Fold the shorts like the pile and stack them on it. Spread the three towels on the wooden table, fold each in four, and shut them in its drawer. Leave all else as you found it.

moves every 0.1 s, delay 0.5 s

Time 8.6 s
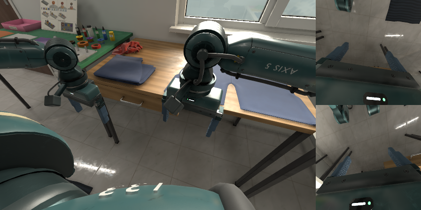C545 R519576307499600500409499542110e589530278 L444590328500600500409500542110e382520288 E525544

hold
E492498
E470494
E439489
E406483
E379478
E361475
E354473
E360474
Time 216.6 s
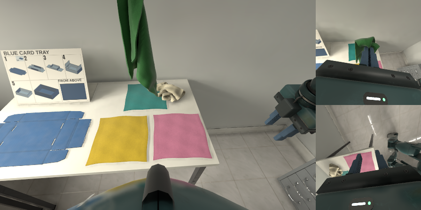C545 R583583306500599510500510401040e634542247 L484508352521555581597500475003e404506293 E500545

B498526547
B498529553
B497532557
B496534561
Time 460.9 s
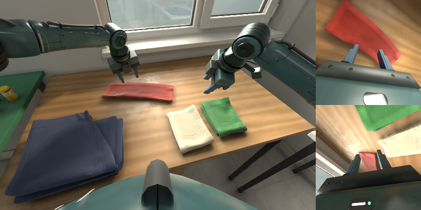C546 R547579353486590542488541410049e610558288 L469592381504595531593486533060e420524307 E500546

R509496498498501498500 L507515506498512503500
R507497499497501498497 L505519505498512503500
R505498499497500498500 L503518504499510503500
L501511503500506502500
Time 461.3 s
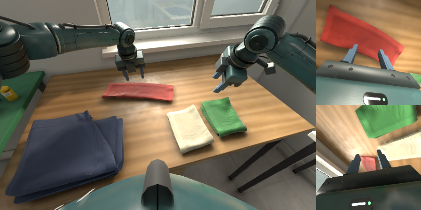C546 R554577351490591539489538408049e613556286 L474594384503596528599494512060e427526309 E500546

L500504501
Le501497500
L500500500500500500500
hold
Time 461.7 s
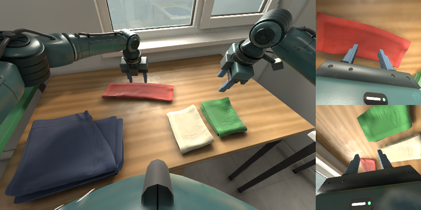C546 R558575350493593535489535407050e614554286 L477601386503597525600499494060e434532311 E500546

hold
L503507502
L506514504
L506517504499499500500
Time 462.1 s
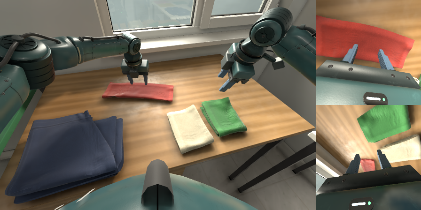C546 R558575350493593535490534407050e614554286 L477603387502597525600500491060e435534311 E500546

L503517503
L501517501
L500516500
L500510500
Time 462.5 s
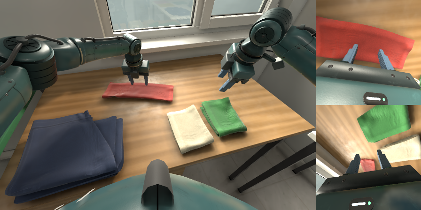C546 R558575350493593535490534407050e614554286 L478604387502597525600500490060e436535312 E500546

hold
L500500500
hold
hold
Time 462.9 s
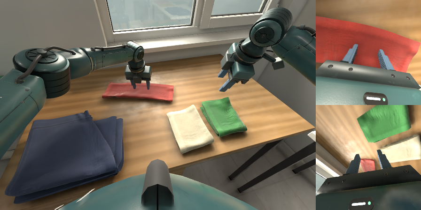C546 R558575350493593535490534407050e614554286 L479612388502597524600500491060e441540312 E500546

L500502500
L500504501
L500505501
L500505501
L500505501
L500505501
